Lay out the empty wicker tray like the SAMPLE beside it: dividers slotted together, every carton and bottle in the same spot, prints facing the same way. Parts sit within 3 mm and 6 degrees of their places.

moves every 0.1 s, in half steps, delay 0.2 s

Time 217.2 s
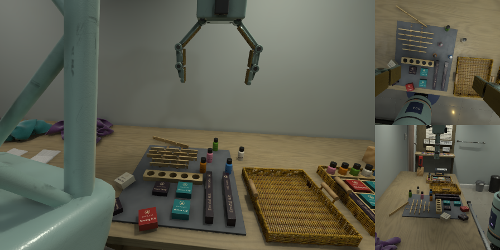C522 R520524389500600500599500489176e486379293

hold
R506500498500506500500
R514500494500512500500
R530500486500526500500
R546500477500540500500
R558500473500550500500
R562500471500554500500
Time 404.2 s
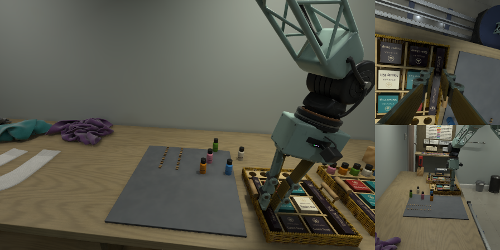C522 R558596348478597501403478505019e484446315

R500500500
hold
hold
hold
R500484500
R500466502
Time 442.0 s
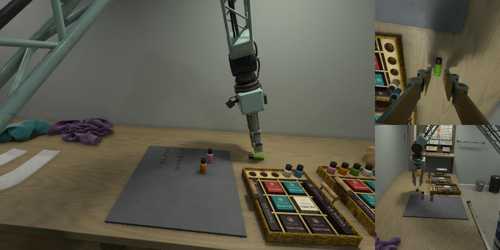C522 R573591421537593496511500599033e498423360

R486498502495500466500
R486500502493500464500
R486502504493500462500
R486500504496500468500
R492498502498500478500
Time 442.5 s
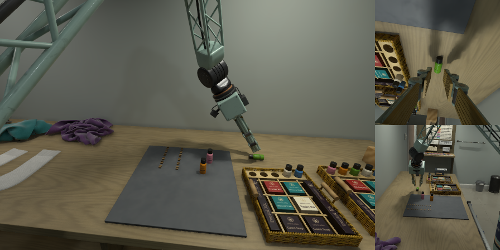C522 R569591421560580494510500599033e487426369

R496500500
R500502500
hold
hold
R498520500
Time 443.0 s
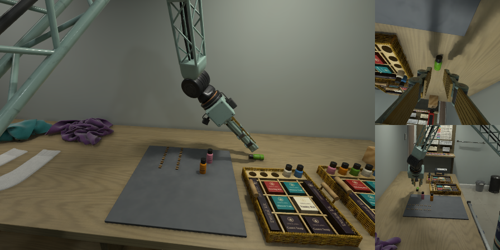C522 R567591422570571493510500599033e484429373

R496538502500502498500
R498550502
R498542500
R500530500
R500518500
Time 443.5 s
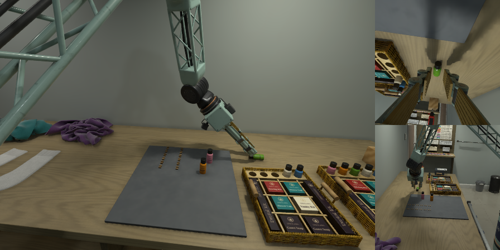C522 R567599422570570492511500599033e485435379

R500506500
hold
hold
R500500500500498500478
hold
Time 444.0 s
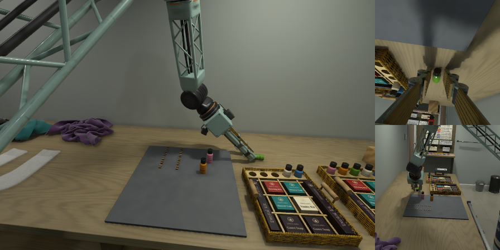C522 R567602422571570492511500599033e486437380

hold
hold
hold
hold
hold
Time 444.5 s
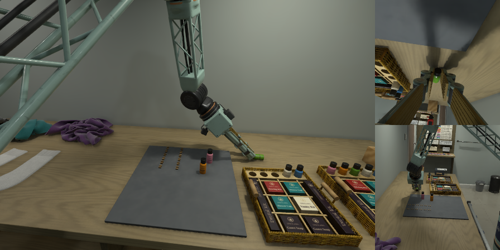C522 R567602422571570493510500599018e486437380

R500502500
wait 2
R500486500
R500466500500500502500
R500436498500502506500
R504418498500502512500
R506428498500502524500
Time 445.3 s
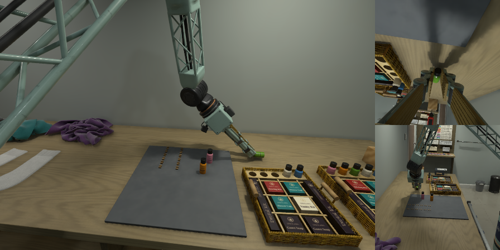C522 R567593422569572493511500599018e484431376

R510452498502500532500
R514480500505500536500
R512492500507500536500
R512500502507500536500
R512500500507500536500
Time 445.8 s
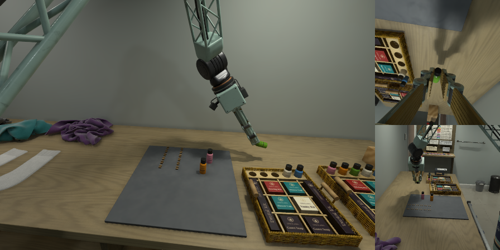C522 R569584421550587494511501599018e489420361

R512500498507500536500
R512502498507500538500
R512500500507498538500
R512502500507498540500
R512502500507500540500
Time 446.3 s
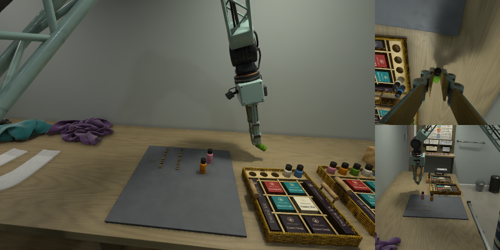C522 R572584421521598497511501599018e502421354

R512502500507500540500
R512502500507500542500
R512502500507500542500
R512502500507500542500
R512502498507500542500
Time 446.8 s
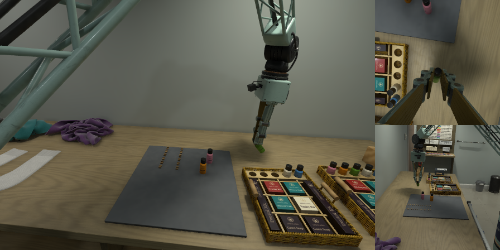C522 R575583421483598501510501599018e519431352

R512504498507502540500
R512502498507502542500
R512502498507500542500
R512504498507500542500
R510510498505500542500
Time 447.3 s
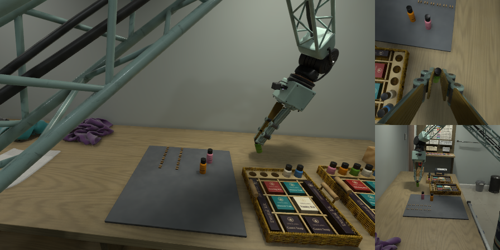C522 R578583421451587505510500599018e538449351

R510522498505502538500
R508534498504502532500
R504536498504502520500
R502530500502500510500
hold
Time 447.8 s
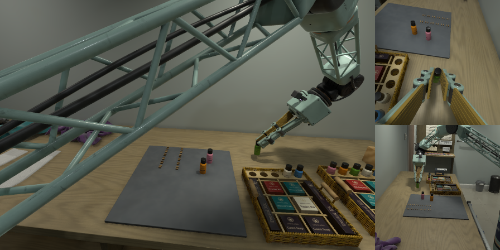C522 R580588421431572508511500599018e554472352

hold
R500500498
hold
hold
hold
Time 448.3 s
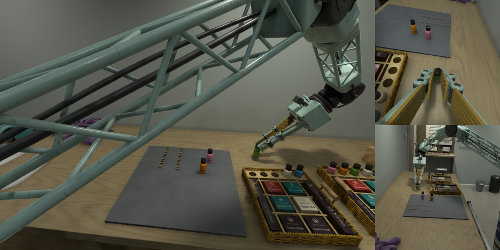C522 R580591420430571508510500599018e555475352

R500504500
R500508500500502500500
R500510500
R500510500
R500510500
R500510500500500500514
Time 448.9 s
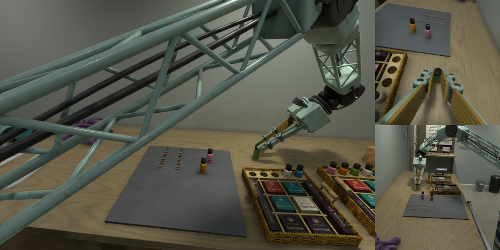C522 R580593420430571508511500599018e555476352

R500508500
hold
R500500500
hold
hold
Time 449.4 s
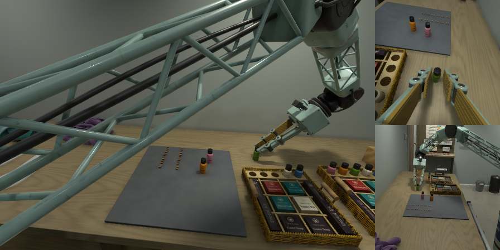C522 R580594420430571508511500599032e555477353

hold
hold
hold
R498498500
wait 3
R500484500
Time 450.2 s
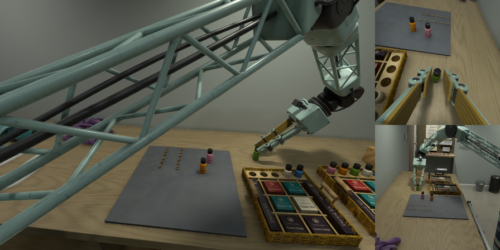C522 R580593420430571508511500599032e555476352

R500466500
R500448500500500496500
R500444500500500492497
R496460500498498482497
R494484500496498472497
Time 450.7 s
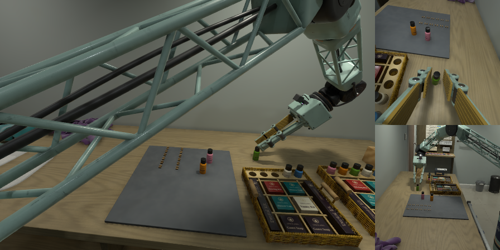C522 R580586421432573508511499599032e552468351

R490496502493500464500
R492498500493500460500
R492498500495500458500
R492500500495498458500
R492500500493498456500
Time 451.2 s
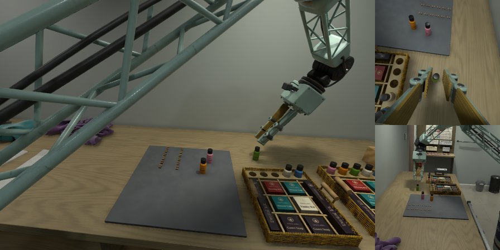C522 R578582420453588506511500599029e537446350

R492500502493500456500
R492500500493500458500
R492502500493500460500
R494502502494500468500
R494498502496500478500
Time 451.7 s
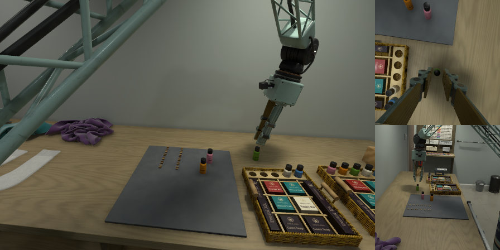C522 R576583420487599502511499599029e518429351

R498500500498498488500
hold
hold
hold
R498516502
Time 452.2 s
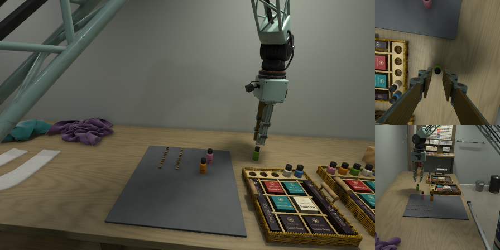C522 R575583420500600500511500599029e513426351

R498534502
R498544502
R500536500
R500524500
R500514500
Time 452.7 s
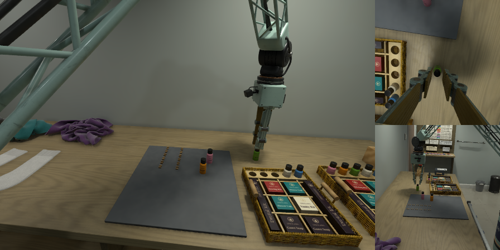C522 R575590421500600500510500599029e515429354

R500504500
hold
hold
R500500500500502500483
hold
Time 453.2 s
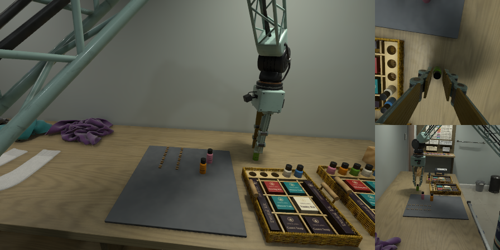C522 R575592421500600500510500599029e515430355

R500500500500500500500
R500500500
hold
hold
R500500500500500500492
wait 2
R500484500
R500466498
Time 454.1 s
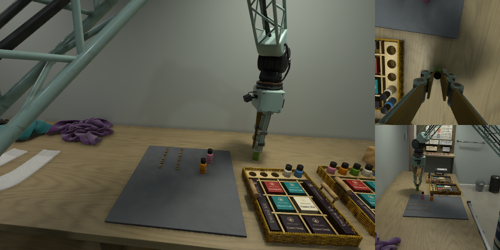C522 R575592421500600500511500599018e515430355

R502442482500506500500
R505436462500514500500
R511448434500522502500
R515472412498530502500
R516492396498536502500
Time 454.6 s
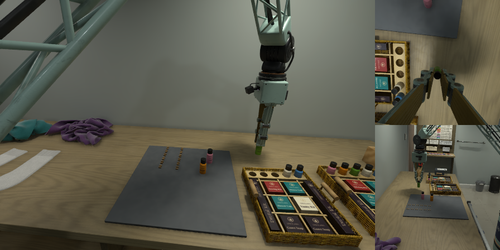C522 R576580415501600501518499598018e512421346

R514498396498536502500
R515510410496530502500
R511520430496524502500
R505528460494514500500
R502528484
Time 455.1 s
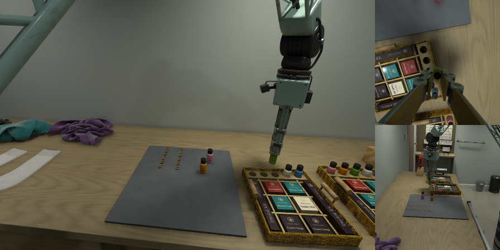C522 R580580390500600502546499589018e515414332

R502518498
hold
hold
hold
hold
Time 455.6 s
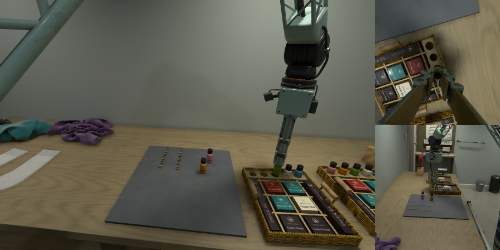C522 R580584387500600499549501587018e516416333

R498504502502502500500
R496506502
R496508500
R498510500
R500512500
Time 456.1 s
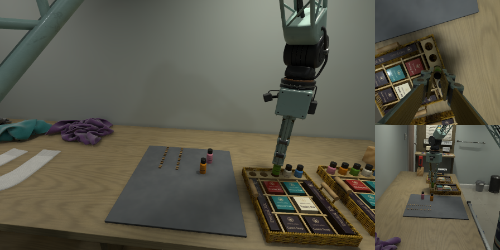C522 R580585387500600500550500586018e517416333

R500512500
R500510500
R500510500
R500512500
R500512500
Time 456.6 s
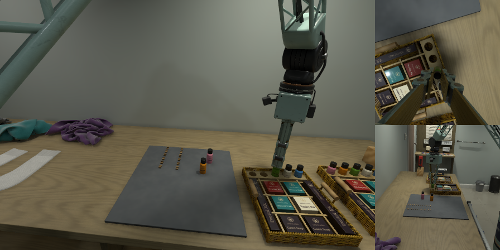C522 R580588387500600500550500586018e518418334

R500512500
R500510500
hold
R500502500500500500510
R500500500500500500506
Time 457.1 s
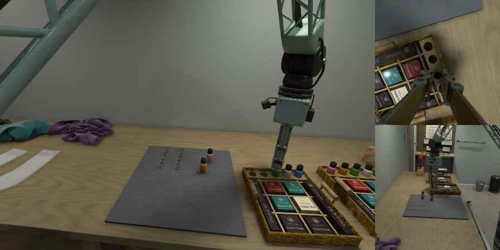C522 R580591387500600500550500586018e519419335

hold
hold
hold
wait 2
R500484500
R498468500
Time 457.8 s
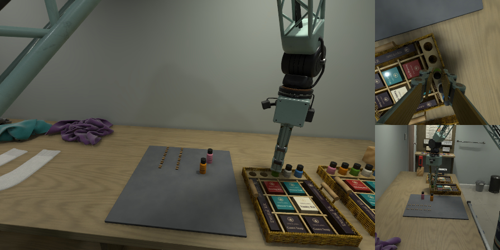C522 R580591387500600500550500586024e519419335

R486454502
R470458504500500500506
R440470509
R412488511
R396500514
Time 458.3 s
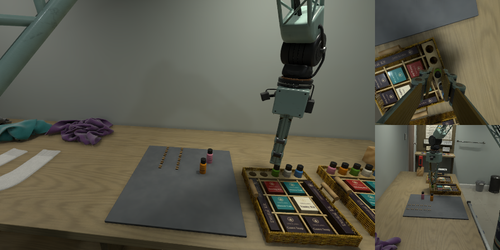C522 R575582387500600501550499586030e511412332

R392500512
R392500514
R392500514
R392500514
R392500512
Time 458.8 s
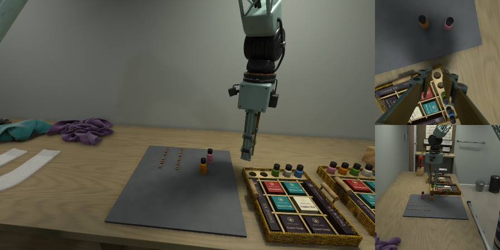C522 R545581391502600500550499586030e495405335

R396500512
R402500511
R426500509
R452500507
R478500504
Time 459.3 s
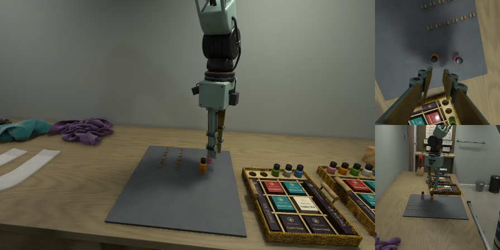C522 R520581394502600500550499586030e481400337

hold
hold
hold
R500500500
hold
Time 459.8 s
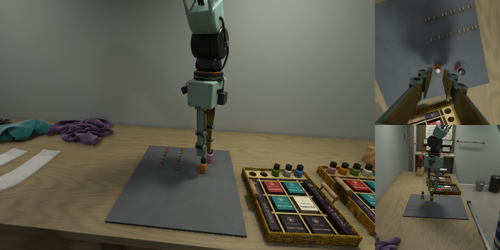C522 R516581394500600500550500586030e480400337

R500508500
R498524502
R498536502
R498540502
R498532500
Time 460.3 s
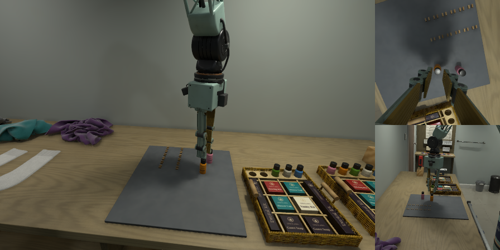C522 R516586395500600500550500586030e482402340

R500520500
R500506498
hold
hold
hold
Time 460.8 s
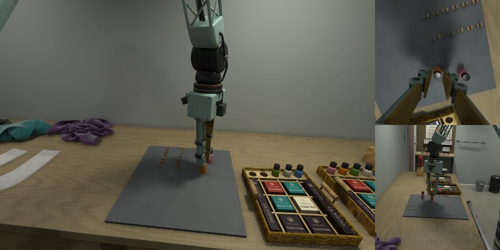C522 R516590395500600500550500586030e483405343

R500500500500498500482
hold
hold
hold
hold
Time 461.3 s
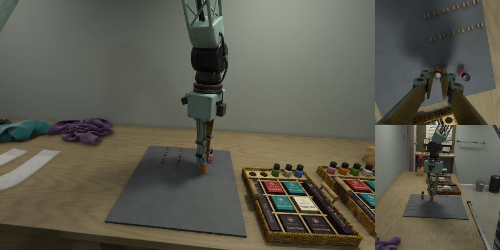C522 R516590395500600500549500587018e483405343

R500500502500502500492
hold
R500500500
hold
hold
hold
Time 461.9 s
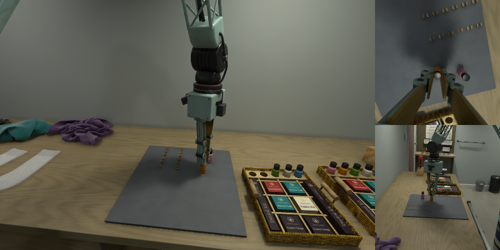C522 R516590395500600500550500586018e483405343

R500488500
R504474500500498500500
R520456496500494500500
R542448493498492500500
R568456489498486502500
